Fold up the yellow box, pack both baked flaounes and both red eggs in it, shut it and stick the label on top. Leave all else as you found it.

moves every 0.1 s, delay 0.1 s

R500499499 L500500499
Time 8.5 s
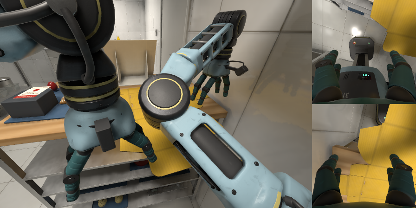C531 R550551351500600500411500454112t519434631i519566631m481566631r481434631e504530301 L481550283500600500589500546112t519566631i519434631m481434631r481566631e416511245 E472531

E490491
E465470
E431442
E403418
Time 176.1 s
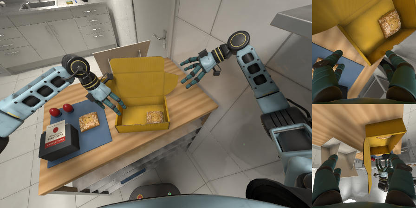C552 R535589364426567506489497401112t519434631i519566631m481566631r481434631e595579291 L444609332524597496579478443096t519556631i519444631m481444631r481556631e389568272 E494552

L428500495506529515500
L428504497506529515500
L428508498506529515500
L441510499504523512500
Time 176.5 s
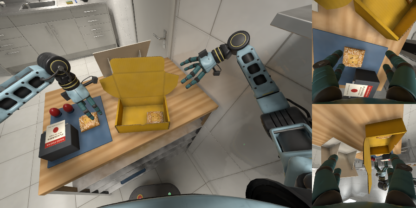C552 R535589364426567506489498401112t519434631i519566631m481566631r481434631e595579291 L420611332507600498558495418096t519556631i519444631m481444631r481556631e382564264 E494552

L463507499502514508500
L484503499501506504500
hold
hold
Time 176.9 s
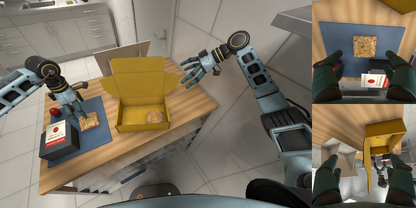C552 R535589364426567506489497401112t519434631i519566631m481566631r481434631e595579291 L410613332500600500547500412096t519556631i519444631m481444631r481556631e381563261 E494552

hold
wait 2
L501499499
L502500499
hold
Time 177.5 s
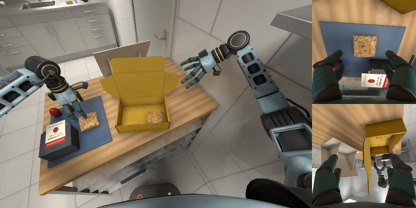C552 R535589364426567506489498401112t519434631i519566631m481566631r481434631e595579291 L410613332500600500547500412096t519556631i519444631m481444631r481556631e381563261 E494552

hold
hold
L500516498500501500500t500504500i500496500m500496500r500504500
L500533498
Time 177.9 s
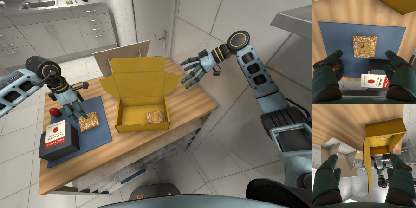C552 R535589364426567506489498401112t519434631i519566631m481566631r481434631e595579291 L410613332500600500547500412096t519556631i519444631m481443631r481556631e381564261 E494552

L500546499500502500500
L500547499
L500541499
L500534498
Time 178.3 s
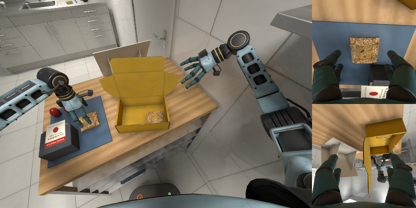C552 R535589364426567506489498401112t519434631i519566631m481566631r481434631e595579291 L410626332500600499546499411104t519560631i519440631m481440631r481560631e381567261 E494552

L500527498
L501522498
L501513499
L500506499
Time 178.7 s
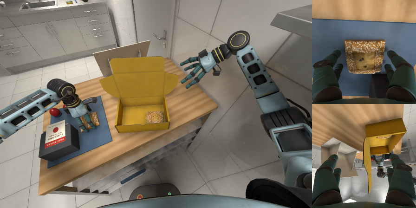C552 R535589364426567506489498401112t519434631i519566631m481566631r481434631e595579291 L410637332500600499546500411104t519560631i519440631m481440631r481560631e383571261 E494552

hold
L500500499
hold
hold
Lt500488500i500511500m500513500r500487500
